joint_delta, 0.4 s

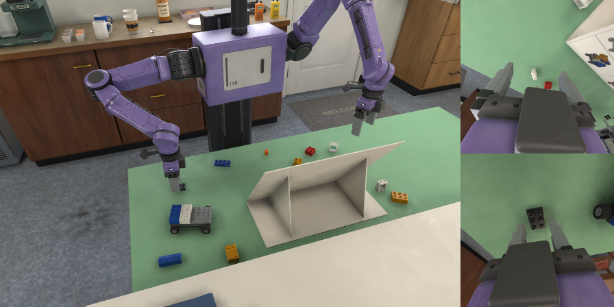R joints 116 99 43 132 -80 -92 -14, 333 -369 26, 0 0 -100, 98 -22 0, 50. L joints 158 14 -5 115 -4 -49 39, 450 319 162, 0 0 -100, 39 -92 0, 94. Torso joints 654. Base. Camera 1169 -444 787, -75 26 -62, 35 94 -3

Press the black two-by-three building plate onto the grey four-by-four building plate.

R493490482491474533492500 B500500500
